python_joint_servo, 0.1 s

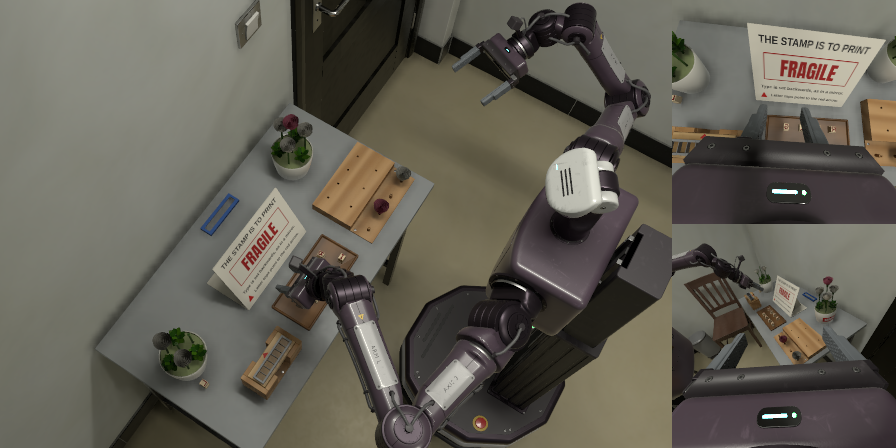R joints -12 67 56 123 -76 42 -101, 397 -267 1142, 41 83 -38, 87 -48 -13, 110. L joints 125 81 -122 125 -57 -21 -53, 526 317 954, 66 -2 -75, -1 -100 2, 47. Torso joints 649. Base. Camera 165 786 2565, 19 -37 -91, -84 -53 3
right.servo_j([-0.214, 1.172, 0.982, 2.151, -1.334, 0.732, -1.766])
right.gripper.move(0.110)
left.servo_j([2.177, 1.417, -2.125, 2.173, -0.995, -0.358, -0.918])
left.gripper.move(0.047)
torso.move(0.649)
base.move(0.000, 0.000, 0.000)

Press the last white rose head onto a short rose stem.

left.servo_j([2.134, 1.295, -2.113, 2.246, -0.986, -0.413, -0.779])
